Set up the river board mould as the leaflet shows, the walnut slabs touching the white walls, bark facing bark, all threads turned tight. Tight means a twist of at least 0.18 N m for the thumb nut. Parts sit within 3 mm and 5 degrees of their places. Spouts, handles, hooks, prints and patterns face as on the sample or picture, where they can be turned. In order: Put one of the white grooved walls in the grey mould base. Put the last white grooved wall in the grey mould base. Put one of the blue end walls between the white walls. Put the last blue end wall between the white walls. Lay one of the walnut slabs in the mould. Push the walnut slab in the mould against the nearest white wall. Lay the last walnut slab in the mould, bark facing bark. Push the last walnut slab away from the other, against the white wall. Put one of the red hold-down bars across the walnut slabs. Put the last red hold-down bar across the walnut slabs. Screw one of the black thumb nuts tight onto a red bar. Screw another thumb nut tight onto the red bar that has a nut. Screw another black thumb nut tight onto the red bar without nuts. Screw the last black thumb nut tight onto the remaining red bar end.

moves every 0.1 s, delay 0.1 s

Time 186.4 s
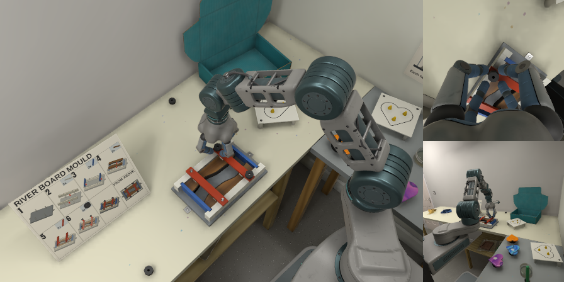C556 R507744409501600506555504417035t500473657i526500657m500527658r474500657e559640374

hold
hold
hold
Rt500504500i495500500m500495500r504500500
hold
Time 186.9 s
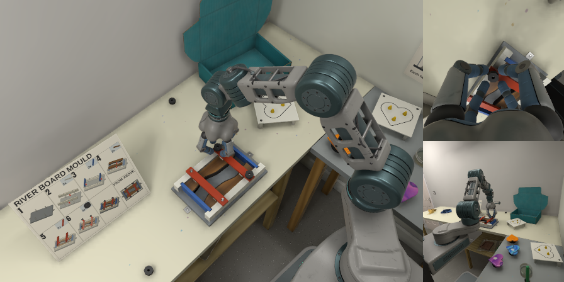C556 R507745409500600500555500417035t500473657i526500657m500527658r474500657e559641376

Rt500505500i495500500m500495500
Rt500505500i495500500m500495500r504500500
Rt500505500i496500500m500495500r504500501
Rt500499500
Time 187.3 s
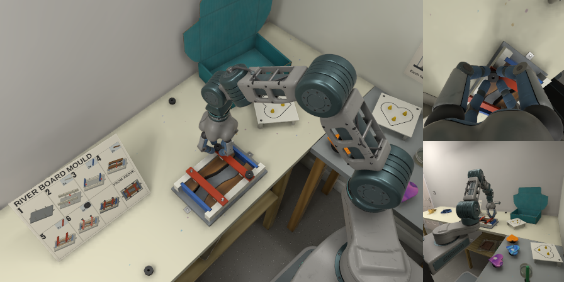C556 R507745409500600500555501417024t500479657i521500657m500522658r478500657e559641376

Rt500503499i495500498m500496498r503500499
Rt500510494i485500492m500486492r513500492
Rt500515493i480500489m500481489r518500489
Ri480500489r518500490
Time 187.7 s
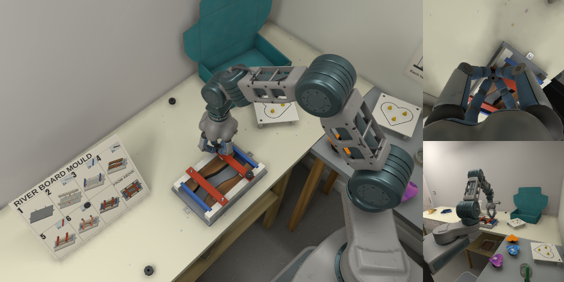C556 R507745409500600500555501417019t500480657i519500657m500518657r481500657e559641376

Rm500482490
Ri480500489
R499500500
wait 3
R500500500500522500500t500515493i477500487m500479488r520500489
R500500500500544500500t500517491i475500485m500476486r523500486
R500500500500552500500t500518490i472499483m500473484r526499485
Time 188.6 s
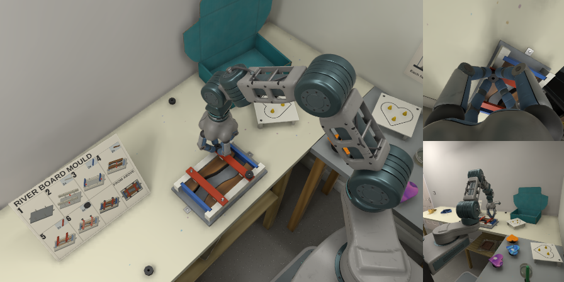C556 R507745409500600500545500411018t500481657i518500657m500518657r481500656e559641376

R500500500500553500500
R500501500500553500500r525499484
R500501500500553500500m500474484r525499484
R500501500500554500500
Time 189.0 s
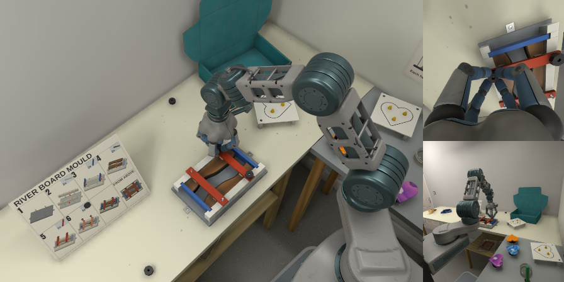C556 R507745409500600501469500405017t500481656i518500657m500517657r482500656e558640376

R500501500500554500500e500500500
R500501500500553500500
R500501499500553501500
R500501499499553501500
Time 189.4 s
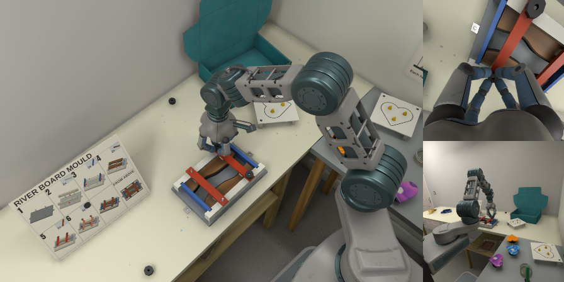C556 R507745409500600501407500464017t500481656i518500657m500517657r482500656e557639376

R500501499499553500500
R500501499500553500500
R501501499500553500500
R501501499500553500500
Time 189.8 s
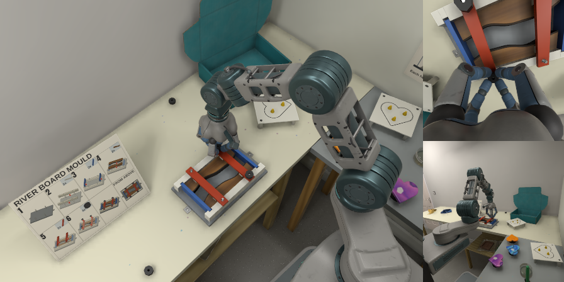C556 R507745409499600501409499541017t500481656i518500657m500518657r482500656e556638376

R500501499499553500500
R500501499499553500500
R500501499500553500500e499501500
R500501499500553500500
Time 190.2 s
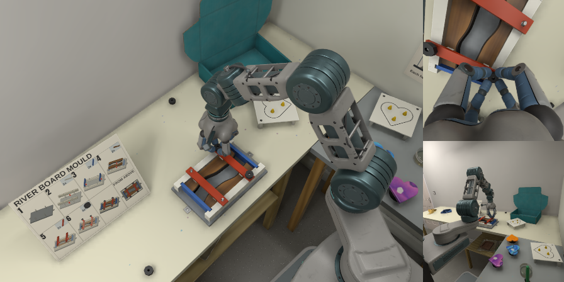C556 R507745409500600500464500593017t500481656i518500657m500518657r482500656e554637375

R500501499500553500500
R500501499499553500500
R500501499500553500500
R500501499500553500500
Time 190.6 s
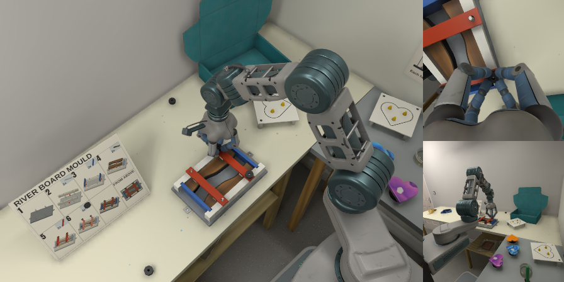C556 R507745409500600500541500591017t500481656i518500657m500518657r482500656e554636375

R500501498500553500500
R500501499500553500500i472499483r525499485
R500501499500553500500t500513493i478499487m500479488r519499489
R499501499500553500500t500505498i492500497m500493497r507500497
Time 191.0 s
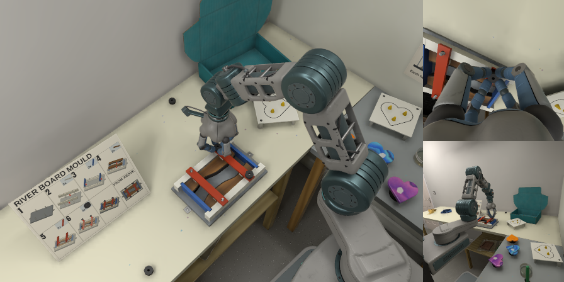C556 R507745409500600500594500535017t500481656i518500657m500518657r482500656e552635374

R499501499500550500500t500499500i501500500m500501500r499500500
R499501499500531500500t500497500i503500500m500503500r497500500
R499501499500511500500t500495500i505500500m500505500r495500500
Rt500489500i511500499m500512500r489500500
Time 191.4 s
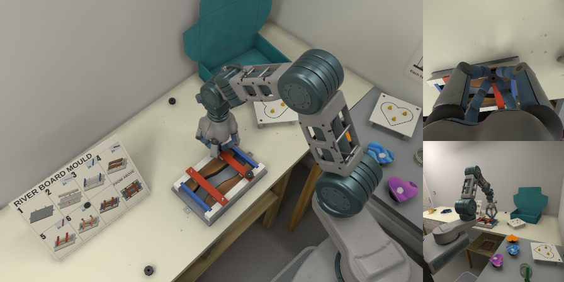C556 R507745409500600500598500479022t500479657i521500657m500520657r479500656e550634373

Rt500491501i512500500r491500501
Rt500495501i507500500m500507500
R501500501500492500500
R501500501500472500500
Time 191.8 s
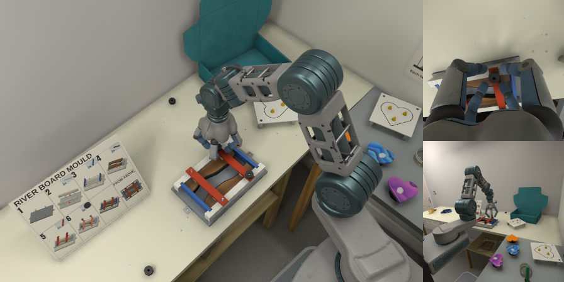C556 R507746409500600500598500480042t500469657i531500657m500531657r470500657e550634373

R500499500500455500500e507503504
R500499500500448500500
R501500500500447500500
R499500500500447500500
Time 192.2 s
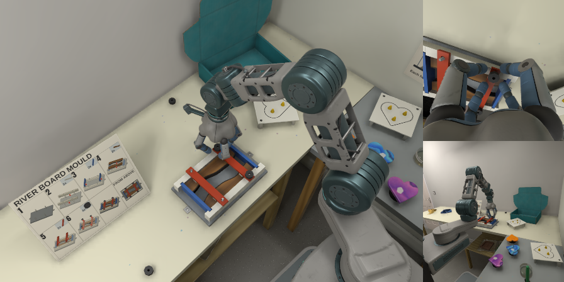C556 R507745409500600501590500543042t500470658i531500657m500531657r470500657e552635374

R499500500500447500500
R501500500499447500500
R500500500499447500500
R500500500500447500500
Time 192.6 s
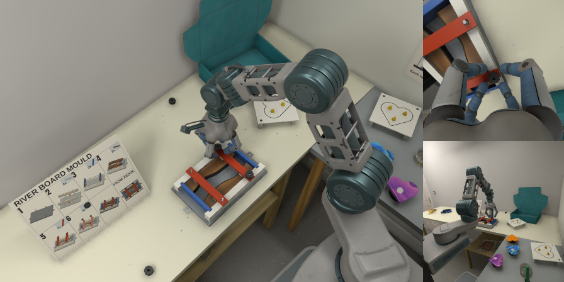C556 R507745409500600500533500594042t500470658i531500657m500531657r470500657e553636375

R500499500500447500500
R500499500500447500500
R500500500500447500500
R500500500500447500500
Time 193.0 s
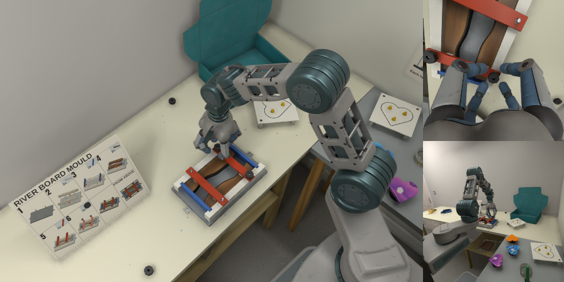C556 R507745409500600500456500590042t500470658i531500657m500531657r470500657e554637375

R500500500500447500500e505504501
R500500500500447500500
R501500500500447500500
R500499500500447500500
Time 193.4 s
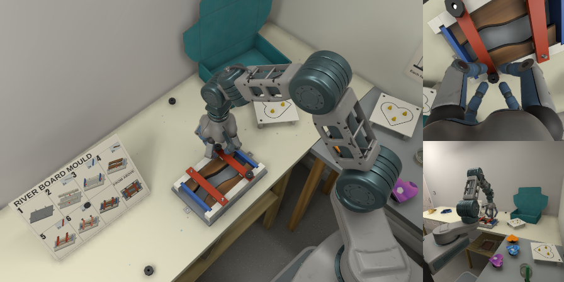C556 R507745409500600500406500533042t500470658i531500657m500531657r470500657e556638376

R499500500500447500500
R500500500501448500500
R500500500501448500500
R500499500500447500500
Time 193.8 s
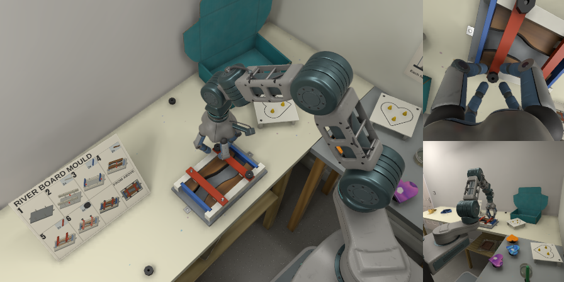C556 R507745409500600500410500457042t500470658i531500657m500531657r470500657e557639376

R500500500500447500500
R500500500500447500500
R500500500500447500500e504504501
R500500500500447500500
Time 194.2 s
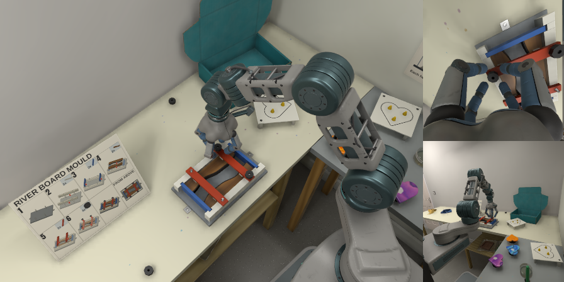C556 R507745409499600500458500409042t500470658i531500657m500531657r470500657e558640376

R501500500501447500500t500510500i492500501m500492501r509500501
R500499500501447500500t500512500i489500501m500489501r511500501
R500499500500455500500t500511500i488500500m500488500r511500500
R500500500500475500500i494500500m500494500
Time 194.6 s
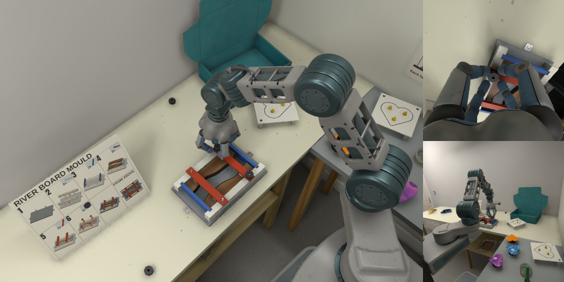C556 R507745409500600500542500409026t500479658i524500658m500523658r478500658e559641376

Rt500503498i496500498m500496498r504500498
R500500499t500509495i488500493m500487493r514500493
Rt500515492i480500488m500480488r521500488
R500500499500509500500t500513493i482500490m500482490r519500489
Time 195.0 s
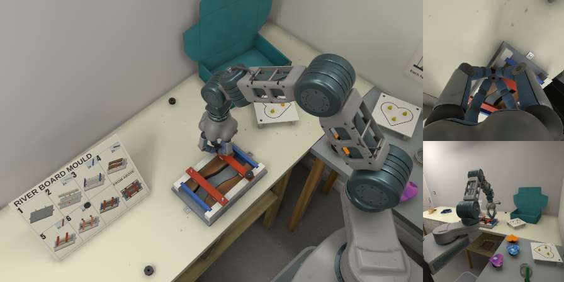C556 R507745409500600500554500416019t500481657i519500657m500519657r481500657e559641376

R500499499500529500500i483500491m500483491
R500499499500545500500t500515492i480500489m500480489r522500488
R500499499500552500500t500517491i477500487m500477487r525500486
R500499499500554500500t500519489i474500484m500474484r527500483e500501500
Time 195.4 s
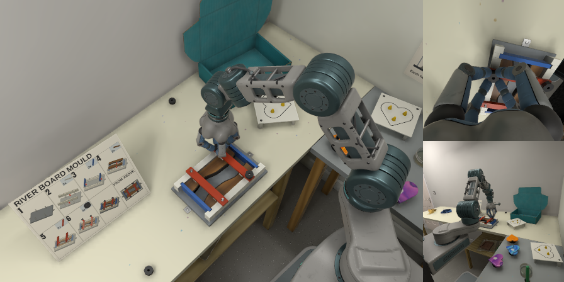C556 R507745409500600500521501402018t500481657i519500656m500518656r482500657e558640376

R500499499499554500500
R500499499499554500500
R500499499500554500500t500518490i475500485
R500499499500554500500
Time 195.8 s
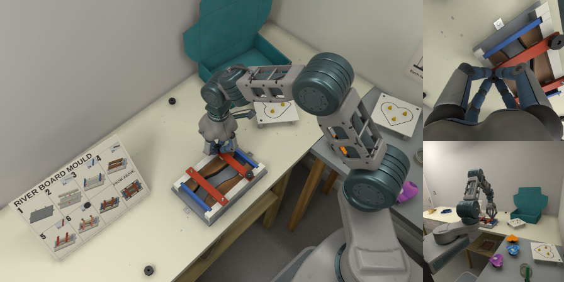C556 R507745409500600500437500422017t500482656i518500656m500518656r482500657e558640376

R500499499500554500500
R500499499500554500500
R500499499500554500500
R500499499500553500500
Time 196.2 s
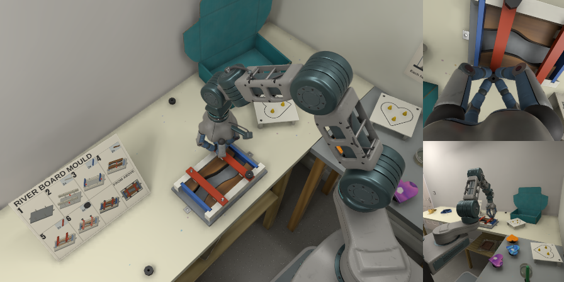C556 R507745409500600501401500490017t500482656i518500656m500518656r482500657e557639376

R500499499499553500500
R500499499499553501500
R500499499500554500500
R500499499500554500500e499499499
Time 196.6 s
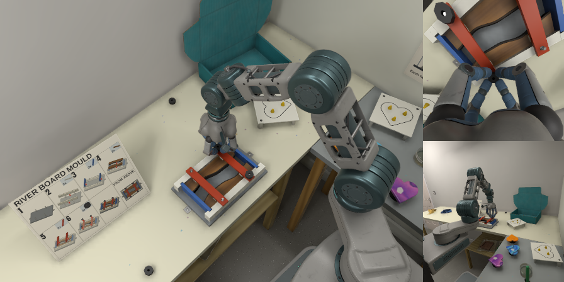C556 R507745409499600500422499563017t500482656i518500656m500518656r482500657e555638376

R500499499500553500500
R500499499500553501500
R500499499500554500500
R500499499500553500500
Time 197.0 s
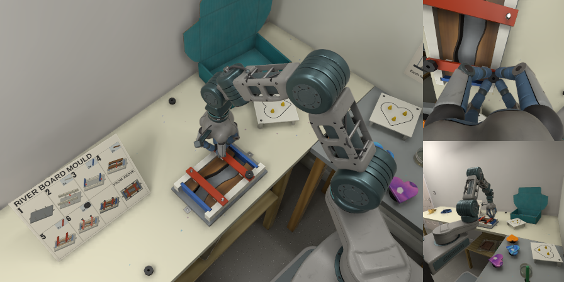C556 R507745409500600501490499600017t500482656i518500656m500518656r482500657e554637375

R500499499500553500500
R500499499500553501500
R500499499500553501500
R500499499500553500500e499499499
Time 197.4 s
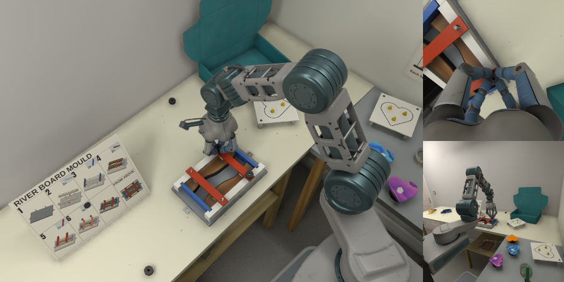C556 R507745409500600501563500577017t500482656i518500656m500518656r482500657e553636374

R500499499500553500500
R500499499500553500500t500511495i484499492m500484492r517499491
R500499499500553500500t500502499i497500499m500497499r503500499
R500499499500545500500t500498500i502500500m500502500r498500500
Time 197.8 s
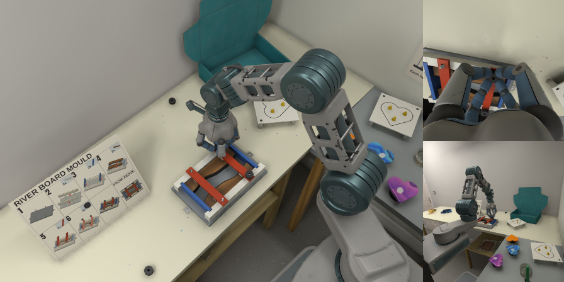C556 R507745409500600500600500510018t500482657i519500657m500519657r482500657e551635374

R500499499500525501500t500496500i503500500m500504500r496500500
R500499500500508500500t500492500i507500500m500508500r491500500
R500499500500501500500t500490500i511500500m500511500r489500500
Ri509500500m500508500r492500500
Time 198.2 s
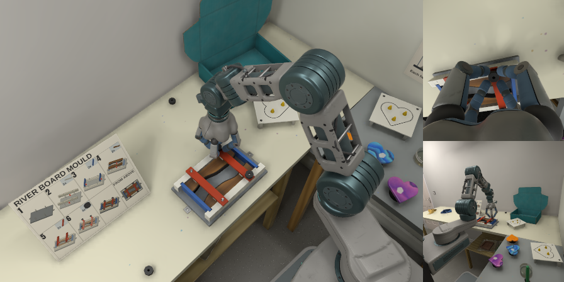C556 R507745409500600500597500478031t500475657i524500657m500524657r476500657e551634373

R500500500500499500500i504500500
R500500500500484500500
R500500500500463500500
R500500501500451500500
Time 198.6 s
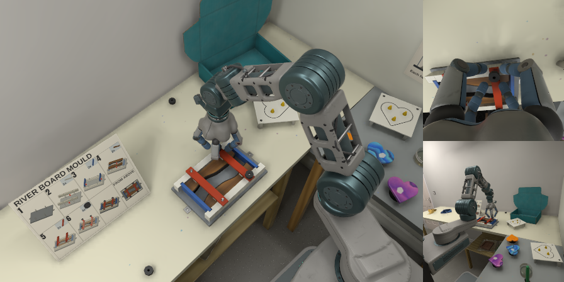C556 R507745408500600500600500494042t500469657i531500657m500531657r470500657e551634373

R501500501500448500500
R500500500500447500500
R500500500500447500500
R500500500500447500500e506504503
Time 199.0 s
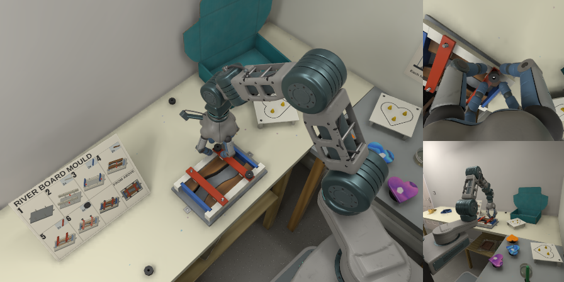C556 R507745409500600500576500565043t500469657i531500657m500531657r470500657e552635374

R500500500500447500500
R501500500500447500500
R500500500500447500500
R500500500500447500500
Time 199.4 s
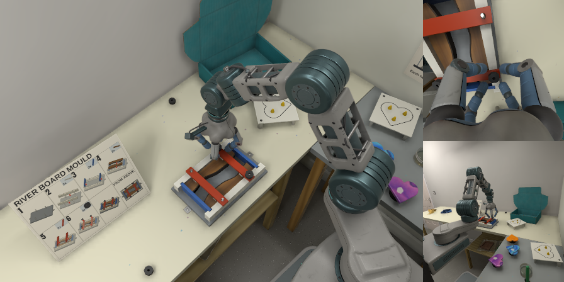C556 R507745409500600500517500599043t500469657i531500657m500531657r470500657e554637375

R500500500500447500500
R500500500500447500500
R500500500500447500500
R500500500500447500500
